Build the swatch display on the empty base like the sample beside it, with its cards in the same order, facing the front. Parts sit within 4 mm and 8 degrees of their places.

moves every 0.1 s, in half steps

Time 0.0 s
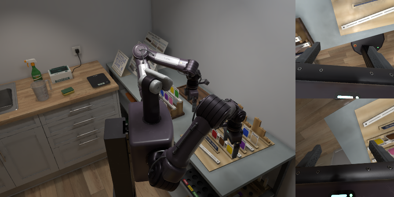C534 R595728468500600500490500599110e551622409 L558722554500600500510500401110e485636564

R497498498 L497498498
hold
R496500499502500501500
R492504502505502503500
R487506506507504507500
R482506509508506510500
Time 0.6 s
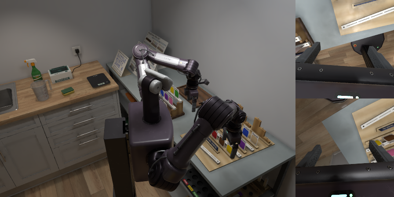C534 R593729470496600504492496600110e552623408 L558722554500600499510500401110e485636564

R475508512511508512500e532518478
R470508516514508514500e537524469
R470508516515510517500e539530466
R469506518517512521500e542534463
R468502519519516522500e543540457
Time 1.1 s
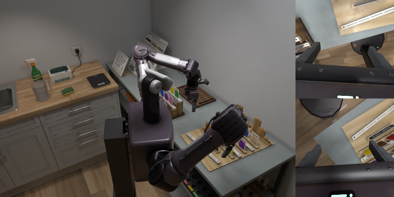C534 R585731475481596519504482598110e562629398 L558722554500600500510500401110e485636564

R468500519519518525500e543548449
R469496518522520529500e544554445
R473492516522524529500e541560438
R481490511522526532500e536568435
R487488506521528533500e531576432
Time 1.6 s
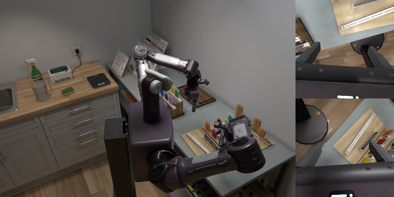C534 R579730480462582543533468589110e573644382 L558722554500600499510499401110e485636564

R496484499521532533500e523582429
R506486492520536535500e513588422
R512488482519538537500e502590422
R522492471518540538500e490590421
R532498459515542539500e477588422
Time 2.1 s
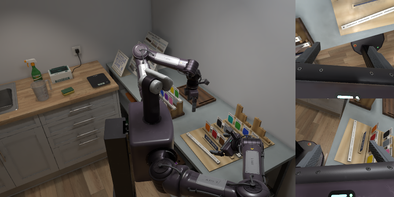C534 R583727475459557571572473564110e574668359 L558722554500600499510500401110e485636564

R538506446511544538500e464586423
R543514432509546537500e452580420
R543524418506548538500e438570423
R540534407502550537500e423558427
R536544395497550537500e417544433
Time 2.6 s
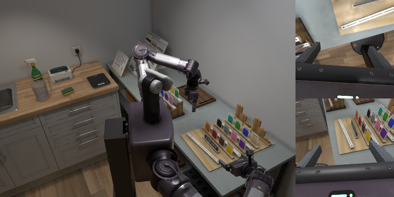C534 R595734454479542588598502522110e558688337 L558722553500600499510499401110e485636564

R531550384494550537500e413528440
R524554374491550535500e407514445 L498498499
R511558368488548533500e404500453
R500558363483546532500e407484462
R490554359479544532500e413464471
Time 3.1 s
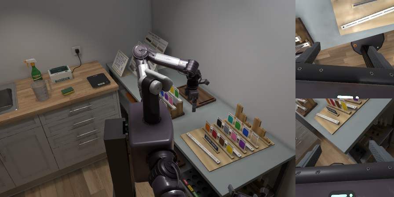C534 R599749417507550586590534474110e531690322 L558722553500600500510500401110e485637564

R479550359476542529500
R470544360474540528500
R463534365472538527500e437434494 Le506500499
R458524371471534526500e450420503
R452518370466532526500e459412511
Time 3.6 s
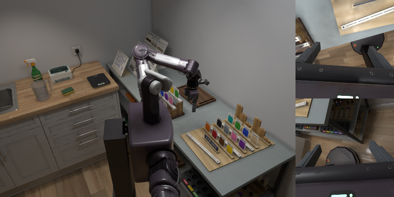C534 R590759379519574565563542434110e512673319 L558722553499600500510500401110e485636564

R455508384466528523500e470416516
R457500399467524521500e486422522
R457494409468520519500e492424526
R462488417469516518500e502426530
R466484429470514516500e509432533
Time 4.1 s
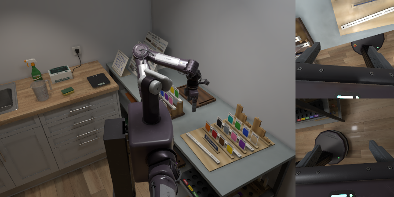C534 R579758352514593535540527413110e507650326 L558722553500600500510500401110e485636564

R469482438471510514500e514438533
R473480446475508512500e516444534
R479480455476508511500e522450536
R483482465476506511500e526456534
R486484471480502508500e525464531
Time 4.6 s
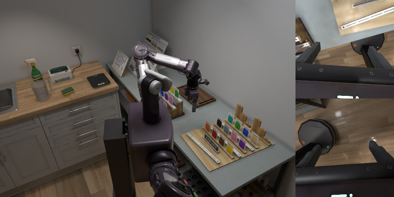C534 R574753339504599511532509406110e512635336 L558722553500600500510500401110e485636564

R488484475483502508500e523470527
R489486481486502507500e521478523
R492490487489500505500e517482518
R494492491493500503500e514488514
R494494494496500502500
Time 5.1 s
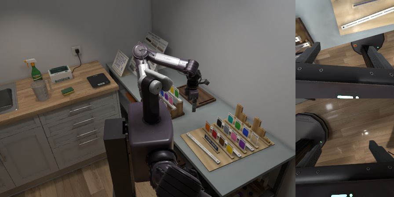C534 R572750335500600501531501405110e516628342 L558722553500600500510500401110e485636564

R497496498497500501500
hold
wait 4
R496498499
hold
hold
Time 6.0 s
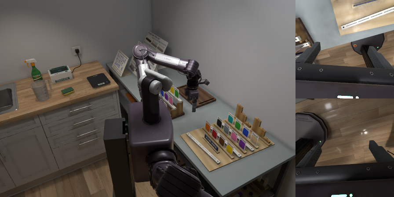C534 R572750335499600500531500405110e516628343 L558722553500600500510500401110e485636564

hold
B500500502
B500502508
B501505518
B502507530
B502509540
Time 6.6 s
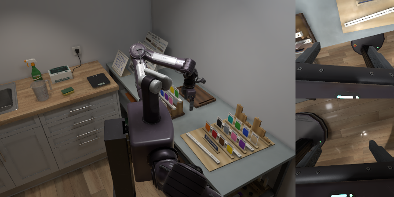C534 R578750341499600500536500407110e522628346 L552722558500600500515500401110e479636565

B503512549
B503514557
B503515564
B503516570
B503517574
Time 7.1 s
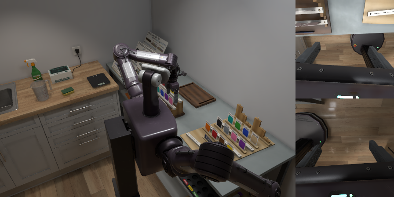C534 R600750373499600500556500417110e544628365 L526722579500600500538500407110e453636569

B503518576
B504518576
B504518576
B503517574
B503516570
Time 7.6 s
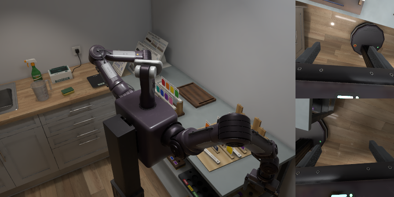C534 R617750420499600500578500437110e566628396 L486722595500600499563500422110e419636564

B503515564
B503513557
B502511549
B502509540
B502507530
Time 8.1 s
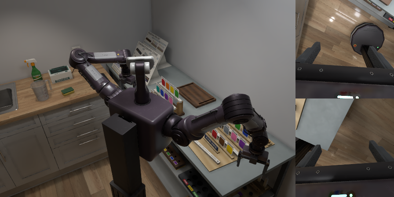C534 R620750455500600499589500455110e576628420 L456722599500600499578499437110e397636554

B501505519
B500502509
B501501506
B503501512
B505503524
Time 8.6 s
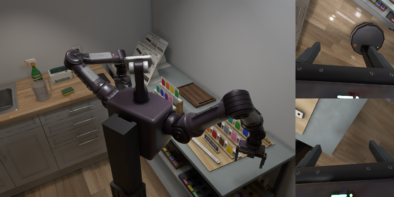C534 R620750463500600500591500459110e578628427 L449722598500600500581500441110e392636552

B508504535
B510505545
B511507553
B513508561
B514508567
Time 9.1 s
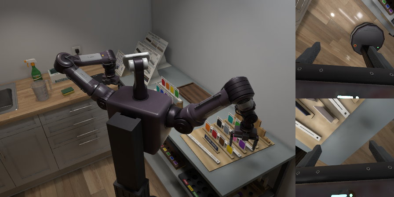C534 R621750496500600500597500477110e585628452 L427722598500600499590500457110e380636541

B515508571
B515509574
B516510577
B516510577
B515509575
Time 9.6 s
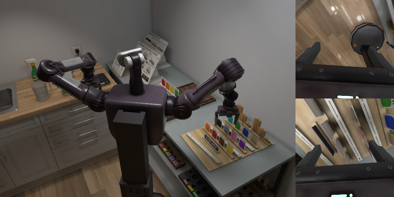C534 R609750546500600499600500506110e587628494 L394722588500600499599500485110e366636520

B514509572
B514508567
B513507561
B511507554
B509506546
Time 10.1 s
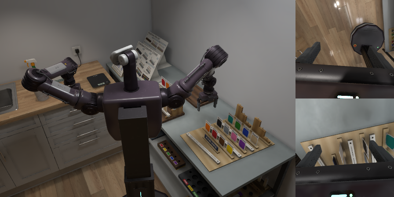C534 R587750584500600499595500530110e579628528 L369722572500600500600500510110e358636499

B508504536
B506503526
B503502515
hold
hold
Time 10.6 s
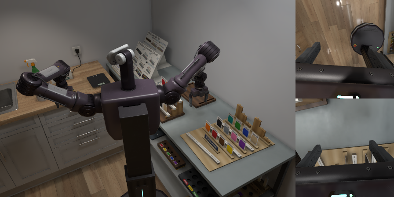C534 R578750596500600499592500538110e575628540 L361722565501600500598499518110e357636491

hold
hold
hold
hold
hold
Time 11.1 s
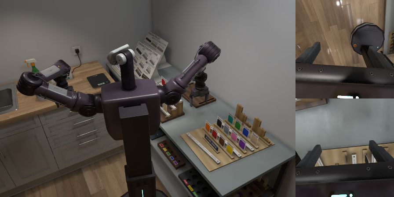C534 R578750596500600499592500538110e575628540 L362722565500600500598500518110e357636491

hold
R519496489502500501460e510506485 L501492498507512497500e508496484
R539494481502500501460e520514466 L502484501514524493500e510502466
R563494467504500501460e530524448 L504480501517530492500
R583494459506498502500e529528438 L506480499517530492500
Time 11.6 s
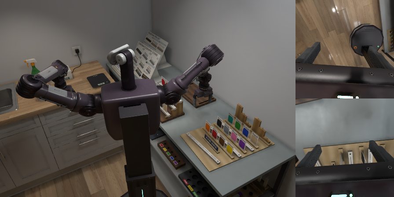C534 R586749592500600501592500538110e579631532 L362719566505600508600495503110e359637485

R591496457505498503500e516516451 L504480501519530493500
R591496457505500503460 L503480502517530492500
R590494459504500501460 L502482504517530492500
R590494459504500501462 L501482503517530492500
R591494457506500502500 L502480501517532492500
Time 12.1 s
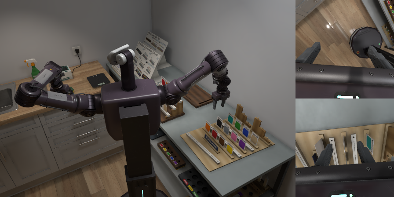C534 R612748581497600506592501539049e580633523 L363714566517596522596489473110e360642475

R593492454506500502500 L503478499517530492500
R593494454506498502500 L506478499518530491500
R591494457506498502500 L504480498517530492500
R588494458506500502500 L503480499517530492500
R591494457506500502500 L502480501517530492500
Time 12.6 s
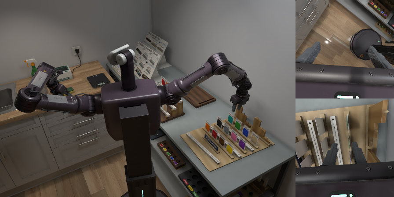C534 R637747569494599512592501540034e584637523 L364708567532590530582489444110e361645470

R591494457506500502500 L503480499517530492500
R591494457506500502500 L503480499517530492500
R589494456506498502500 L504480498518530491500
R586496457504498501500 L504480498518530491500
R571508466504500501500 L502480497517528492500
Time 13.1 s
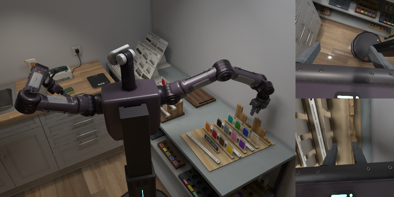C534 R663746557491598517591501541034e592649527 L365703567549581533561495421110e361646469

R550522476 L501482498516526494500
R526530486 L501488498509516497500
R509530494501500498500
R501516498
R499502497
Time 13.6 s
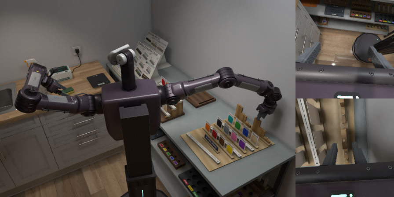C534 R670753554491598519591500541034e596659528 L366700567555577532551500414110e361646470

hold
hold
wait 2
L498500496
R497498498 L496500495
hold
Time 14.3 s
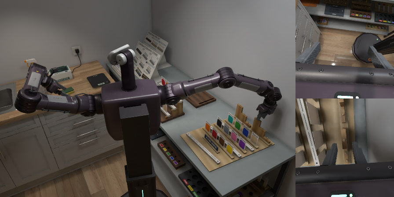C534 R670753554491598519591500541034e596659528 L366700567555577532551500414110e361646470

hold
hold
R497510498
R497524498
R498534499
